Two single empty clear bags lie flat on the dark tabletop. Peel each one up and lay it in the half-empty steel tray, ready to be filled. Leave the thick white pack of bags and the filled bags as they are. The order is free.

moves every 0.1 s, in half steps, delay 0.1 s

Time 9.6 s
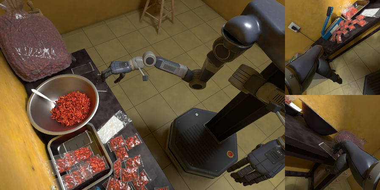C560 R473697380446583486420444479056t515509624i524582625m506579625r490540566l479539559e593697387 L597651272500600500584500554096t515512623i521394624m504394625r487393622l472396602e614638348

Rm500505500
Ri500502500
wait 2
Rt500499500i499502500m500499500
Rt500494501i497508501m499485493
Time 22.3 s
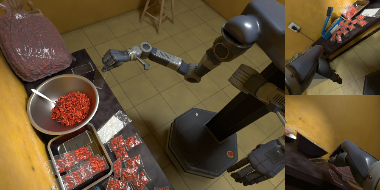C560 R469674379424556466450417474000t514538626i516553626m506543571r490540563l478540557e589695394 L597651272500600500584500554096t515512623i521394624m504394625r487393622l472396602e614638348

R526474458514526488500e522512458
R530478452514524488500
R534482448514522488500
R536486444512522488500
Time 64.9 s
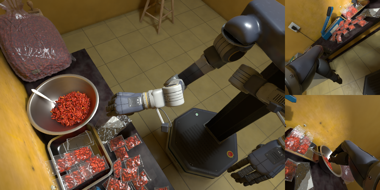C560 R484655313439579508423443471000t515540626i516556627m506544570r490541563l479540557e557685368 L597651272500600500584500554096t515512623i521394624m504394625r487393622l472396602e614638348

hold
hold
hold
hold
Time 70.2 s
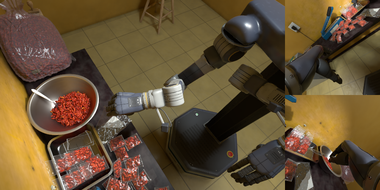C560 R484655313439579508423443471000t514540626i516555627m506544570r490541563l479540557e557685368 L597651272500600500584500554096t515512623i521394624m504394625r487393622l472396602e614638348

hold
hold
hold
hold
hold
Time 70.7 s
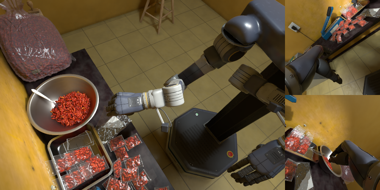C560 R484655313439579508423443471000t514540626i516555627m506544570r490541563l479540557e557685368 L597651272500600500584500554096t515512623i521394624m504394625r487393622l472396602e614638348

hold
hold
hold
hold
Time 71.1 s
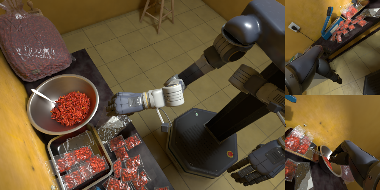C560 R484655313439579508423443471000t514540626i516555627m506544570r490541563l479540557e557685368 L597651272500600500584500554096t515512623i521394624m504394625r487393622l472396602e614638348

hold
hold
hold
hold
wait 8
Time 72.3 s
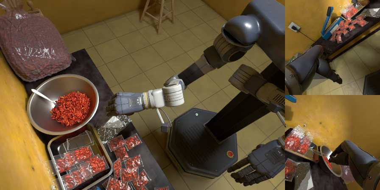C560 R484655313439579508423443471000t514540626i516555627m506544570r490541563l479540557e557685368 L597651272500600500584500554096t515512623i521394624m504394625r487393622l472396602e614638348

hold
hold
hold
hold
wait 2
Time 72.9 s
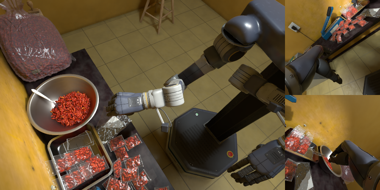C560 R484655313439579508423443471000t514540626i516555627m506544570r490541563l479540557e557685368 L597651272500600500584500554096t515512623i521394624m504394625r487393622l472396602e614638348

hold
hold
hold
hold
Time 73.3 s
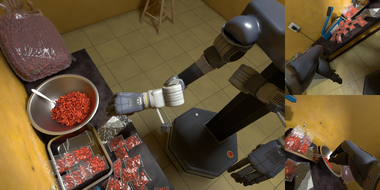C560 R484655313439579508423443471000t514540626i516555627m506544570r490541563l479540557e557685368 L597651272500600500584500554096t515512623i521394624m504394625r487393622l472396602e614638348

hold
hold
hold
hold
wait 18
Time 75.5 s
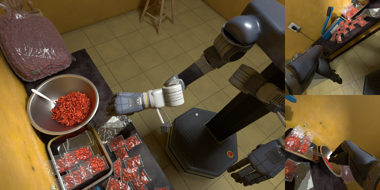C560 R484655313439579508423443471000t515540626i516556627m506544570r490541563l479540557e557685368 L597651272500600500584500554096t515512623i521394624m504394625r487393622l472396602e614638348

hold
hold
hold
hold
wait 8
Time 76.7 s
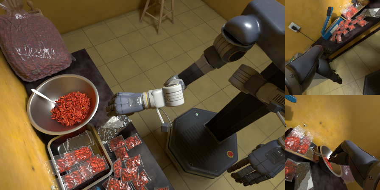C560 R484655313439579508423443471000t515540626i516556627m506544570r490541563l479540557e557685368 L597651272500600500584500554096t515512623i521394624m504394625r487393622l472396602e614638348

hold
hold
hold
hold
hold
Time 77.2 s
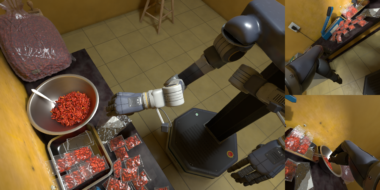C560 R484655313439579508423443471000t515540626i516556627m506544570r490541563l479540557e557685368 L597651272500600500584500554096t515512623i521394624m504394625r487393622l472396602e614638348

hold
hold
hold
hold
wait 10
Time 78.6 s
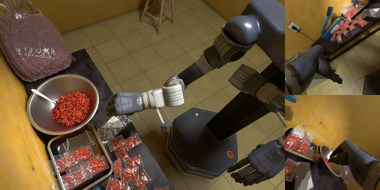C560 R484655313439579508423443471000t515540626i516556627m506544570r490541563l479540557e557685368 L597651272500600500584500554096t515512623i521394624m504394625r487393622l472396602e614638348

hold
hold
hold
hold
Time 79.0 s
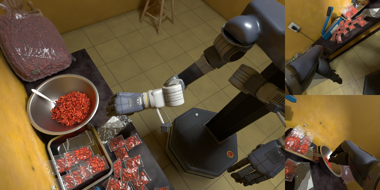C560 R484655313439579508423443471000t515540626i516556627m506544570r490541563l479540557e557685368 L597651272500600500584500554096t515512623i521394624m504394625r487393622l472396602e614638348

hold
hold
hold
hold
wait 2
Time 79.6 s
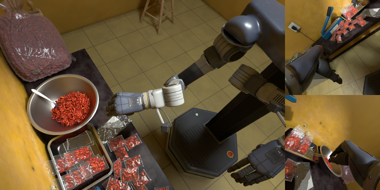C560 R484655313439579508423443471000t515540626i516556627m506544570r490541563l479540557e557685368 L597651272500600500584500554096t515512623i521394624m504394625r487393622l472396602e614638348

hold
hold
hold
hold
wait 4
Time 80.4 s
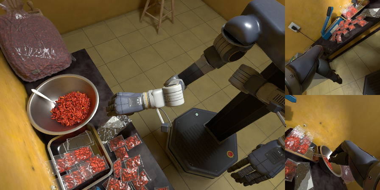C560 R484655313439579508423443471000t514540626i516555627m506544570r490541563l479540557e557685368 L597651272500600500584500554096t515512623i521394624m504394625r487393622l472396602e614638348

hold
hold
hold
hold
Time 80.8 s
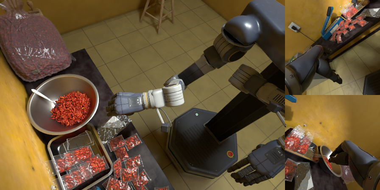C560 R484655313439579508423443471000t514540626i516555627m506544570r490541563l479540557e557685368 L597651272500600500584500554096t515512623i521394624m504394625r487393622l472396602e614638348

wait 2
R488500492498506502500
R470500484498512502500
R450502474496518502500
R434504468494524502500
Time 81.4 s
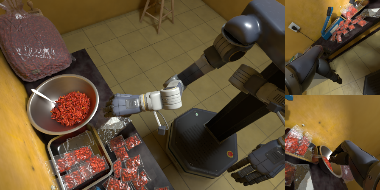C560 R478656310439579511421442479000t514540626i516555627m506544570r490541563l479540557e553682364 L597651272500600500584500554096t515512623i521394624m504394625r487393622l472396602e614638348

R424504462492526502500
R422504462492528504500
R426508462492530504500e462444448
R434514464494530504500
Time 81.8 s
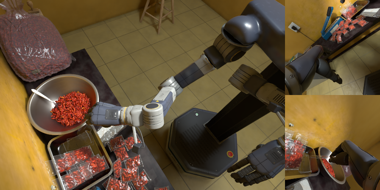C560 R460658302442579520420441500000t513540626i516555627m506544570r490541563l479540557e545671353 L597651272500600500584500554096t515512623i521394624m504394625r487393622l472396602e614638348

R452530468498530504500
R472548474502530502500
R488556480506528500500
R498556484506524500500
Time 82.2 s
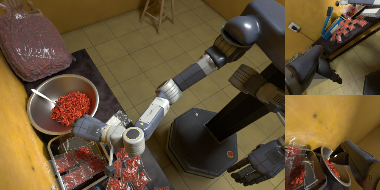C560 R453666297446578532422440516000t513540626i516555627m506544570r490541563l479540557e543660340 L597651272500600500584500554096t515512623i521394624m504394625r487393622l472396602e614638348

R504550488506520502500
R506544496504516502500
R510536502502508498500
R512530508500504496500
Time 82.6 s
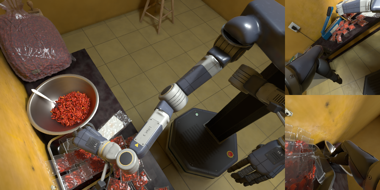C560 R453677295451576542425438524000t513540626i516555627m506544570r490541563l479540557e545654332 L597651272500600500584500554096t515512623i521394624m504394625r487393622l472396602e614638348

R514530510498502494500
R514528510496502494500
R514524510496502494500
R512522508498502494500
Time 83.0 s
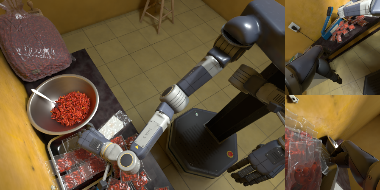C560 R456684297455579542423442527000t513540626i516555627m506544570r490541563l479540557e546658334 L597651272500600500584500554096t515512623i521394624m504394625r487393622l472396602e614638348

R508512506
hold
hold
hold
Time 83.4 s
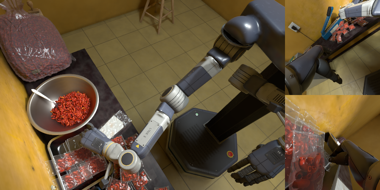C560 R457686298457580542422444528000t513540626i516555627m506544570r490541563l479540557e547659334 L597651272500600500584500554096t515512623i521394624m504394625r487393622l472396602e614638348

hold
hold
R502498500
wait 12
Rt502509498i501494498
Rt502502499i500499499m500500502r500500501l500500501
Rt501492499i498510500m500500504r500500502l500500502
Rt502493498i498514500m500500504r500499503
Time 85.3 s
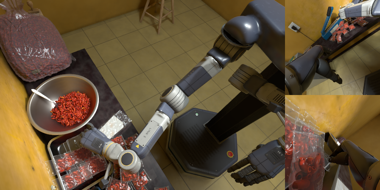C560 R457686298457580542422444528000t514539626i516555627m506544572r490541564l479540557e546659334 L597651272500600500584500554096t515512623i521394624m504394625r487393622l472396602e614638348

Rt501489498i498515500r500500502
Ri500505499r500500501l500500501
hold
Rl500499501
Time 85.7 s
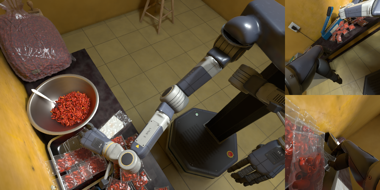C560 R457686298457580542422444528011t515529624i515567626m506544574r490541566l478540559e546659334 L597651272500600500584500554096t515512623i521394624m504394625r487393622l472396602e614638348

hold
Ri500499500
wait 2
R506494502
R514482502
R522472504
